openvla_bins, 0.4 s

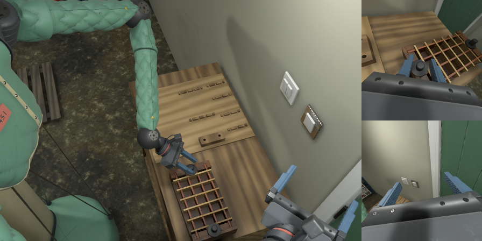R 261 129 637, 63 -55 54, 77 47 -42, 110. L 42 176 1333, 77 54 33, -30 77 -55, 42. Camera 1285, 0 -58 -81

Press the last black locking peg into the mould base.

128 128 128 128 128 128 255 102 89 87 128 128 128 97
